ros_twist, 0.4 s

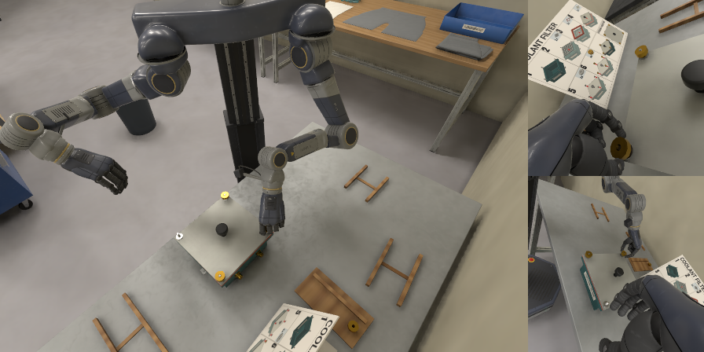R 266 -436 322, 0 -1 -100, 26 97 -1, 40, tips 15 19 124, 21 74 126, 4 74 125, -13 75 122, -28 76 109. L 412 -19 128, 0 0 -100, -95 30 0, 9, tips 6 -29 124, 25 -63 125, 6 -44 69, -10 -42 62, -22 -40 56. Base. Camera 855 -88 916, -64 10 -76, 22 97 -5

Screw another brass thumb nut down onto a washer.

right_twist: {linear: {x: 0.000, y: 0.000, z: 0.000}, angular: {x: 0.00, y: 0.00, z: 0.00}}
right_gripper: {position: 0.040}
right_thumb: {thumb_x: 0.000, thumb_y: 0.000, thumb_z: 0.000}
right_index: {index_x: 0.000, index_y: 0.000, index_z: 0.000}
right_middle: {middle_x: 0.000, middle_y: 0.000, middle_z: 0.000}
right_ring: {ring_x: 0.000, ring_y: 0.000, ring_z: 0.000}
right_little: {little_x: 0.000, little_y: 0.000, little_z: 0.000}
left_twist: {linear: {x: 0.000, y: 0.000, z: 0.000}, angular: {x: 0.00, y: 0.00, z: 0.00}}
left_gripper: {position: 0.004}
left_thumb: {thumb_x: -0.023, thumb_y: 0.026, thumb_z: 0.005}
left_index: {index_x: 0.024, index_y: -0.025, index_z: 0.006}
left_middle: {middle_x: 0.000, middle_y: 0.000, middle_z: 0.000}
left_ring: {ring_x: 0.000, ring_y: 0.000, ring_z: 0.000}
left_little: {little_x: 0.000, little_y: 0.000, little_z: 0.000}
cmd_vel: {linear: {x: 0.000, y: 0.000}, angular: {z: 0.000}}
